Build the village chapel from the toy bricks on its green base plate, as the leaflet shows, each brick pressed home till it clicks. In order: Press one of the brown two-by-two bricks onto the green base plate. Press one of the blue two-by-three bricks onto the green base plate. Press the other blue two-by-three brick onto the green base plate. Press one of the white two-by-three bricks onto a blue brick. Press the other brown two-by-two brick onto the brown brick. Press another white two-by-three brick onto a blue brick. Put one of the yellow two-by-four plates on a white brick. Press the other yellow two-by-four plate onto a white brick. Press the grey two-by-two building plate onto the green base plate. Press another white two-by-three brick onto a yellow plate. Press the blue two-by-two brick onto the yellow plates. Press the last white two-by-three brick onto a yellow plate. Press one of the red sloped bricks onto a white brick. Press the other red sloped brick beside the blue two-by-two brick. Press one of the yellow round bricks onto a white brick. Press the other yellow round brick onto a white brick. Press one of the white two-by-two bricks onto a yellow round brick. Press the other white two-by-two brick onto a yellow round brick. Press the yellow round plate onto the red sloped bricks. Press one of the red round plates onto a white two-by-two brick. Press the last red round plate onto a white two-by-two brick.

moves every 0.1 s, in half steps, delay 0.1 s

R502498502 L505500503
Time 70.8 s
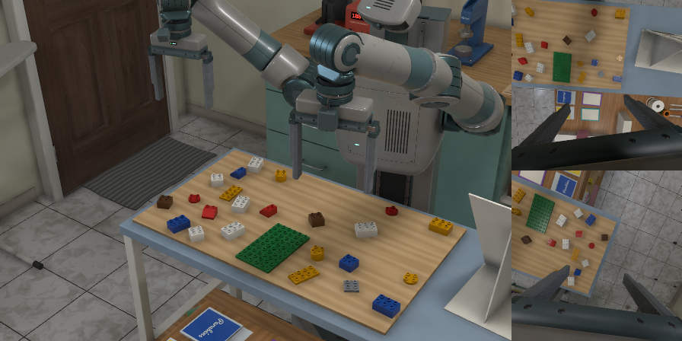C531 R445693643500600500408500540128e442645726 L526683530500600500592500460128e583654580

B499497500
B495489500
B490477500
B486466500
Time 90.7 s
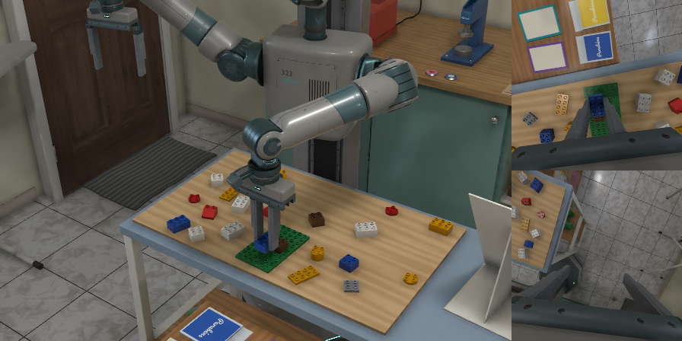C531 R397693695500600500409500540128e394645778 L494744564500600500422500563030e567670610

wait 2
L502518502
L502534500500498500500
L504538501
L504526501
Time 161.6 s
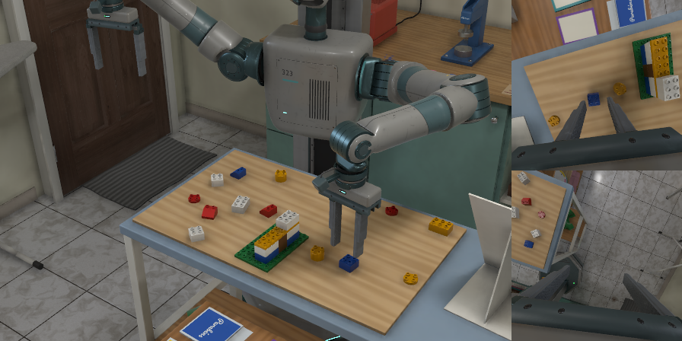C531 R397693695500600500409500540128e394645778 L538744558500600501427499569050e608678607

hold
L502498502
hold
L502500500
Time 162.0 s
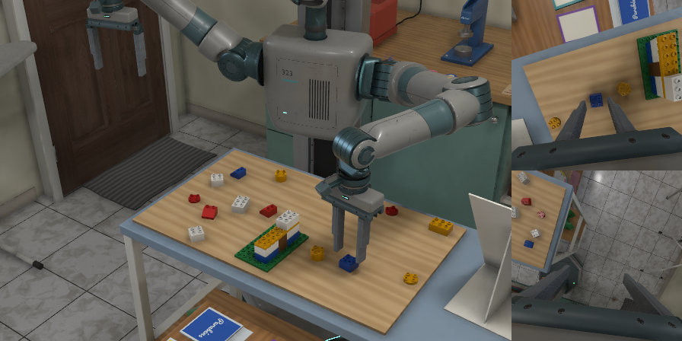C531 R397693695500600500409500540128e394645778 L539747557500600500428500569050e609679607

L500514502
L500528502
L500534502
L502528500500500500500
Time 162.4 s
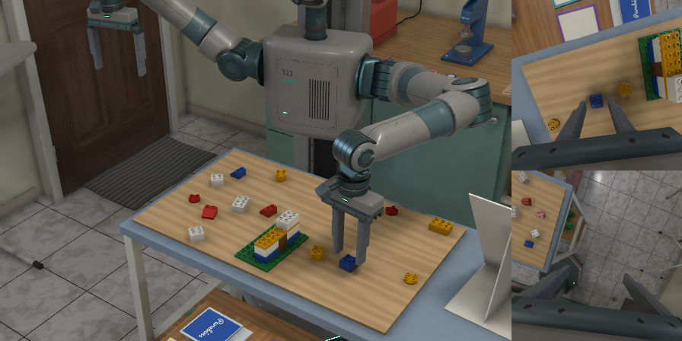C531 R397693695500600500409500540128e394645778 L539748557500600500428500569050e609680607

L502518502
L502508502
hold
hold
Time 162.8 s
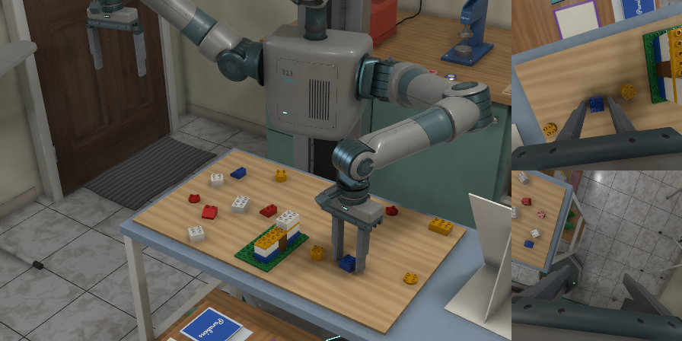C531 R397693695500600500409500540128e394645778 L539753557500600500428500569050e609682606

L500498502500500500468
hold
hold
hold
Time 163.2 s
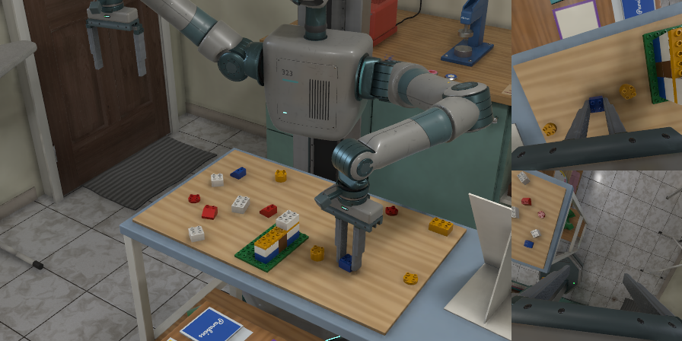C531 R397693695500600500409500540128e394645778 L539754557500600500428500569030e609682606

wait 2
L502474502
L498448502
L479422511500498500500
L455416521500496500500
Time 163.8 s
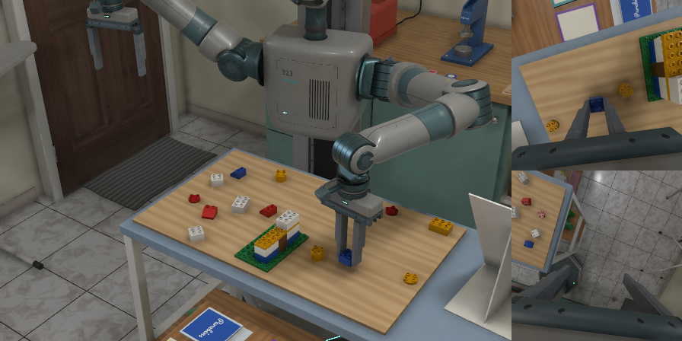C531 R397693695500600500409500540128e394645778 L539748557500600500428500569030e609680606

L430424533500494500500e436454503
L413440539500494500500
L403458543500494500500
L398470546500494500500
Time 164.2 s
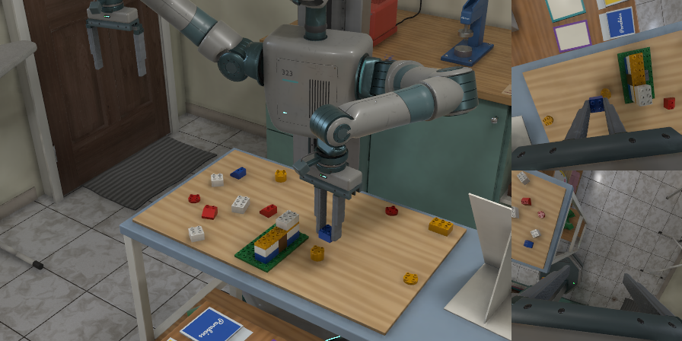C531 R397693695500600500409500540128e394645778 L526735562500600500425500567030e600673608

L396480546500494500500
L398488546500494502500
L413498539
L432504530500496502500
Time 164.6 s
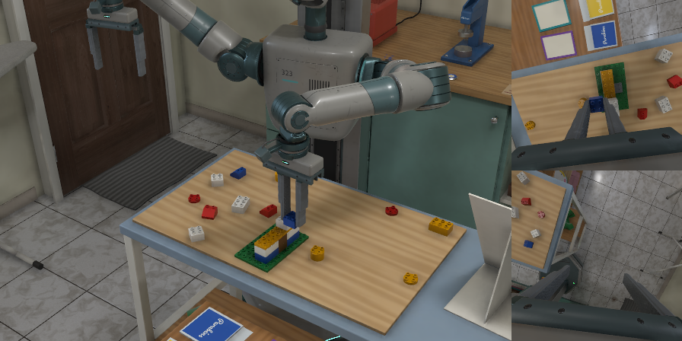C531 R397693695500600500409500540128e394645777 L507732570500600500423500564030e585669608

L462504518
L485502508
hold
L502498502
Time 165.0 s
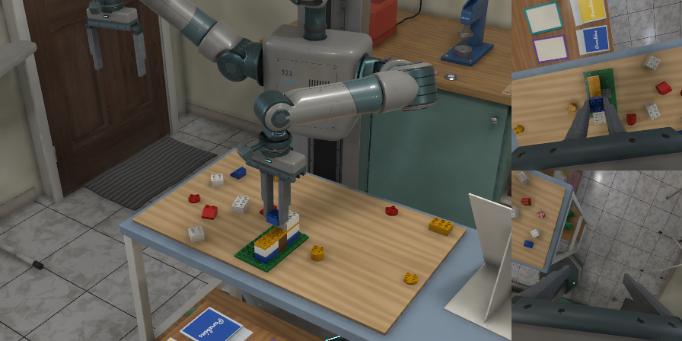C531 R397693695500600500409500540128e394645778 L500733573500600500422500563030e578669608

hold
L502500502
L502516502
L504532501
L504534501e497512494
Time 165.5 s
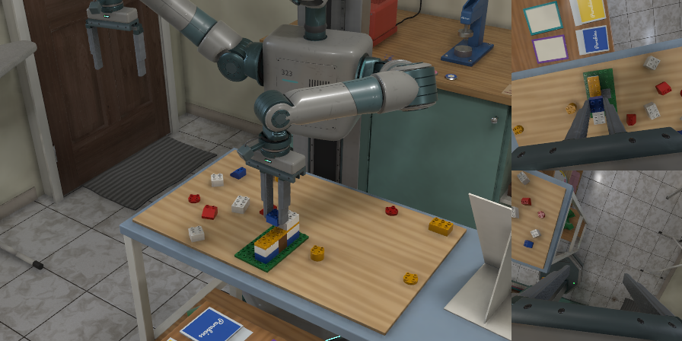C531 R397693695500600500409500540128e394645778 L500734573500600500422500563030e578670608

L504524501
L503514504
L505510505
L503506506
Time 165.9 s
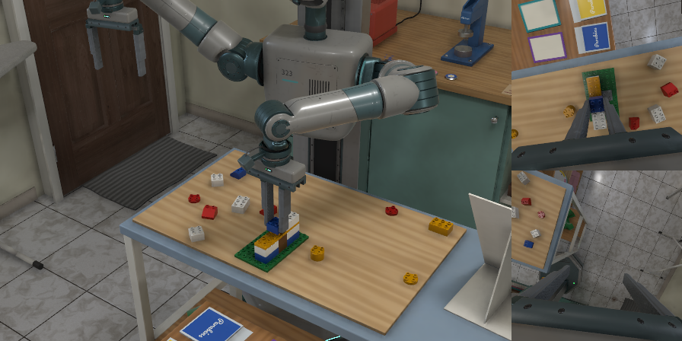C531 R397693695500600500409500540128e394645778 L500739573500600500422500563030e579671607

L503502506
L503502504
L504502501
L508502501
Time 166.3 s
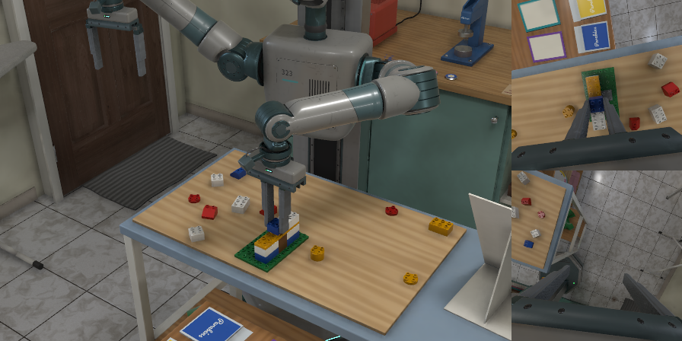C531 R397693695500600500409500540128e394645778 L500740574500600500422500563030e579671607

L510504499
L506504499
L502508500
L500518502
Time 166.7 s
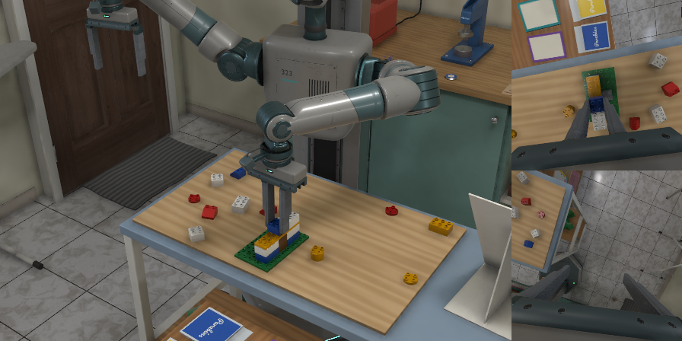C531 R397693695500600500409500540128e394645778 L500740574499600500422499563030e579672607

L500526500
L502528500
hold
hold
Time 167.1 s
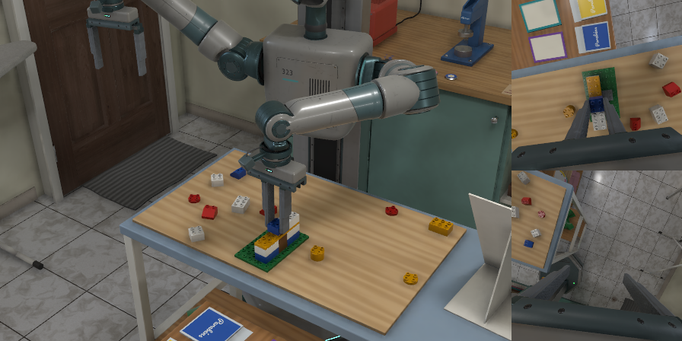C531 R397693695500600500409500540128e394645777 L500740574500600499422501563030e579672607

hold
hold
L502504502
L502490502
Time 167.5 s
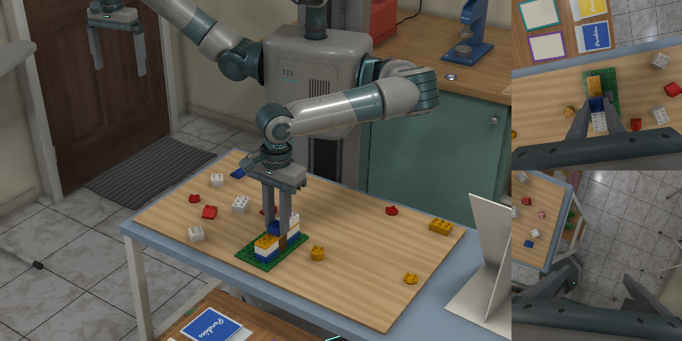C531 R397693695500600500409500540128e394645777 L500741574500600499422500563030e579672607

hold
hold
L504494501
hold
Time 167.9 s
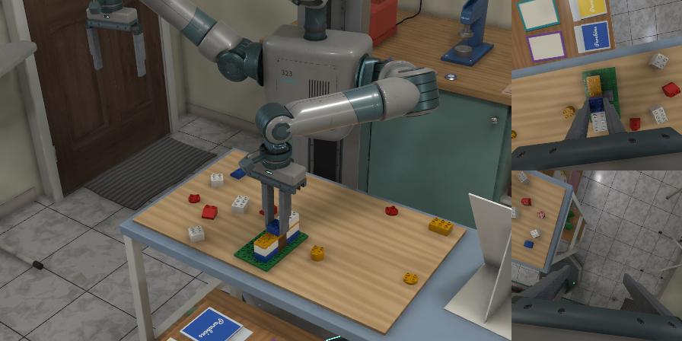C531 R397693695500600500409500540128e394645777 L500740573500600500422500563030e579672607

L504498501
L505498503
L503498504
L499498504
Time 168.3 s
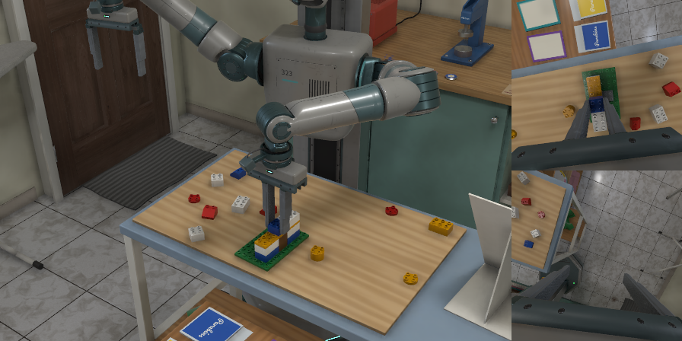C531 R397693695500600500409500540128e394645778 L500740574500600500422500563030e579672607

hold
L498498500
L501498496
L503498495
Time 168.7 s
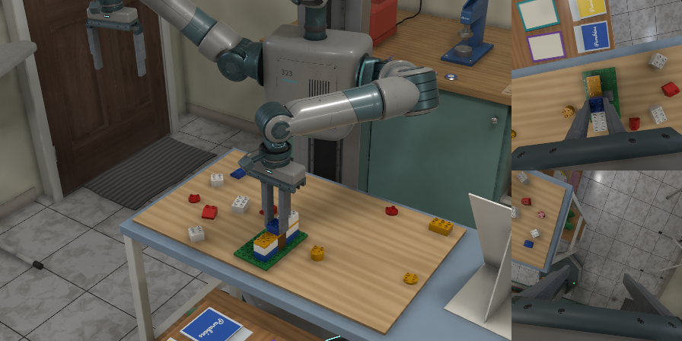C531 R397693695500600500409500540128e394645778 L500740574500600500422500563030e579672607

L506500497
L508500501
L507504503
L503510506
